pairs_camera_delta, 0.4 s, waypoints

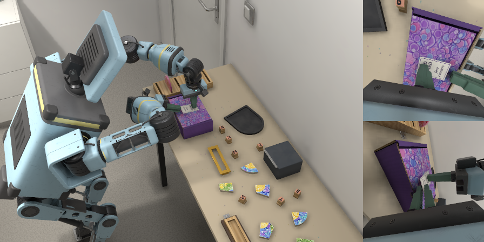R -19 -55 1964, 88 5 48, 35 -75 -56, 7. L 56 -73 1984, 3 71 71, -94 27 -22, 0. Base. Camera 1455, -4 -70 -72

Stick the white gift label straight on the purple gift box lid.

R: position x=-34 y=+30 z=+13 rotation rx=-0.3 ry=-0.3 rz=+0.1 grip=-3 | L: position x=+0 y=+3 z=+3 rotation rx=-0.2 ry=+0.1 rz=-0.4 grip=+1 | base forward=+0 left=+0 turn_left=+0.0
